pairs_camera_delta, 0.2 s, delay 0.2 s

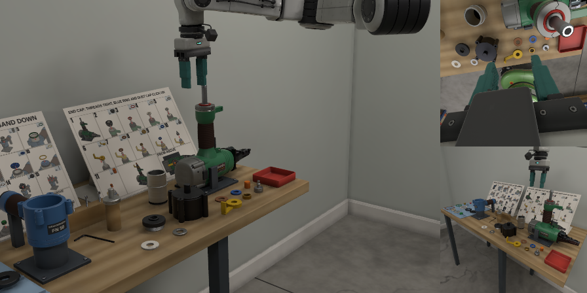R -72 -178 1420, 3 96 27, 66 -22 72, 51. Camera 555, -3 -96 -28

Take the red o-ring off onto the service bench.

position x=+23 y=-17 z=+72 rotation rx=+0.1 ry=+0.1 rz=-0.1
